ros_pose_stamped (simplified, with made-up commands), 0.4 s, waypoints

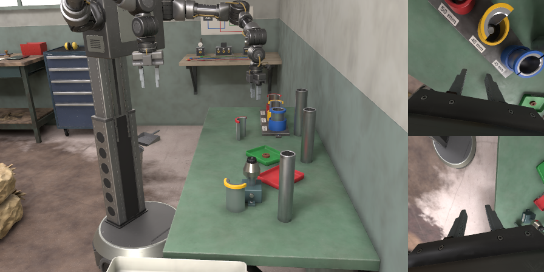R 450 -261 330, 0 0 -100, 76 65 0, 42. L 553 351 151, 0 0 -100, 88 -47 0, 42. Base. Camera 1444 -1229 646, -57 74 -36, 80 60 -4
right_pose: {position: {x: 0.4504, y: -0.2609, z: 0.3301}, orientation: {x: 0.419, y: 0.908, z: -0.001, w: 0.001}}
right_gripper: {position: 0.0418}
left_pose: {position: {x: 0.5527, y: 0.3508, z: 0.1511}, orientation: {x: 0.859, y: 0.513, z: 0.000, w: 0.001}}
left_gripper: {position: 0.0419}
base: {forward: 0.0000, left: 0.0000, turn_left: 0.000}

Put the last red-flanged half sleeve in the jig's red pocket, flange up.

right_pose: {position: {x: 0.4507, y: -0.2613, z: 0.3298}, orientation: {x: 0.419, y: 0.908, z: -0.001, w: 0.000}}
left_pose: {position: {x: 0.5670, y: 0.1801, z: 0.1292}, orientation: {x: 0.812, y: 0.584, z: -0.001, w: 0.001}}
